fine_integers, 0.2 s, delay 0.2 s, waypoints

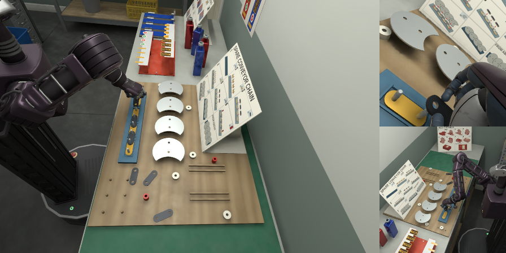R 400 -8 894, 2 5 -100, 96 -28 1, 11, tips 14 22 91, 15 54 92, 5 38 53, -9 35 47, -18 35 43. Base. Camera 371 -671 1527, 27 56 -78, 95 -30 11
39963,-839,89377,-24882,-18749,-759,1110,1424,2223,9109,1472,5407,9187,539,3778,5307,-877,3501,4721,-1843,3504,4281,0,0,0

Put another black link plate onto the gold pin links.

39731,-916,88757,-24857,-18768,-683,0,1495,2813,8837,1614,4578,8788,541,3782,5303,-894,3517,4712,-1786,3411,4351,30,5,-6
